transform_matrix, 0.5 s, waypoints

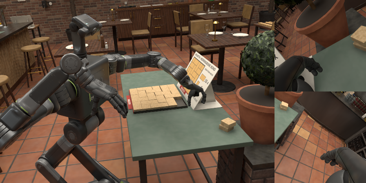R 331 -290 350, 0 0 -100, 94 35 0, 96, tips 15 -12 123, 21 106 124, 4 106 125, -13 107 122, -28 104 102. L 516 355 104, 0 0 -100, -74 -67 0, 74, tips 15 -3 125, 24 -91 125, 6 -92 125, -10 -40 66, -22 -39 59. Base. Camera 783 -969 783, -40 82 -41, 91 41 -7
right matrix: -0.347 0.938 0.003 0.331 0.938 0.347 0.003 -0.290 0.002 0.004 -1.000 0.350; gripper: 0.096; thumb: 0.015 -0.012 0.123; index: 0.021 0.106 0.124; middle: 0.004 0.106 0.125; ring: -0.013 0.107 0.122; little: -0.028 0.104 0.102
left matrix: 0.673 -0.740 0.000 0.516 -0.740 -0.673 -0.003 0.355 0.002 0.002 -1.000 0.104; gripper: 0.074; thumb: 0.015 -0.003 0.125; index: 0.024 -0.091 0.125; middle: 0.006 -0.092 0.125; ring: -0.010 -0.040 0.066; little: -0.022 -0.039 0.059
base: 0.000 0.000 0.000

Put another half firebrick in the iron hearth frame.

right matrix: -0.347 0.938 0.002 0.332 0.938 0.347 0.004 -0.291 0.003 0.004 -1.000 0.349
left matrix: 0.787 -0.617 0.004 0.690 -0.617 -0.787 0.003 0.293 0.002 -0.005 -1.000 0.086; thumb: 0.015 -0.002 0.125; little: -0.021 -0.039 0.059
